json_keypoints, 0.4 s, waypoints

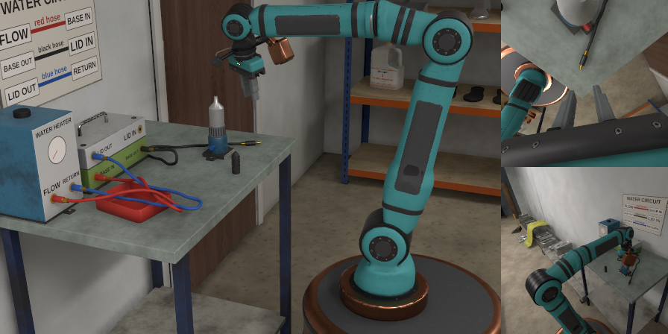R 453 -135 165, -10 -20 -97, 66 -74 8, 28. Camera 277 1779 721, 9 -92 -38, -100 -9 -2
{"arm": {"points": [465.9, -110.8, 281.9, 437.2, -116.8, 163.1, 469.4, -152.9, 167.0]}}

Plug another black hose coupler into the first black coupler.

{"arm": {"points": [478.5, -141.6, 198.0, 451.9, -124.6, 79.7, 464.4, -171.4, 80.1]}}
